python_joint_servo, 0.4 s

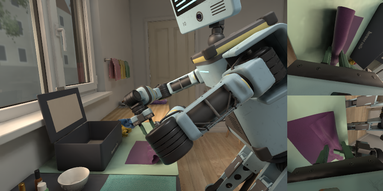R joints 91 22 -76 91 97 -93 -20, 413 -37 75, -46 21 -86, -88 -1 47, 42. L joints 85 23 -102 128 12 -92 13, 388 21 31, 63 -17 -76, 77 -1 64, 22. Torso joints 408. Base. Camera 332 792 389, 13 -98 -14, -99 -13 -5
right.servo_j([1.583, 0.380, -1.330, 1.582, 1.685, -1.624, -0.354])
right.gripper.move(0.042)
left.servo_j([1.480, 0.406, -1.779, 2.233, 0.204, -1.597, 0.233])
left.gripper.move(0.022)
torso.move(0.408)
base.move(0.000, 0.000, 0.000)

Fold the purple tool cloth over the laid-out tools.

right.servo_j([1.569, 0.500, -1.326, 1.887, 1.447, -1.519, -0.229])
left.servo_j([1.481, 0.405, -1.779, 2.235, 0.203, -1.600, 0.233])
left.gripper.move(0.018)
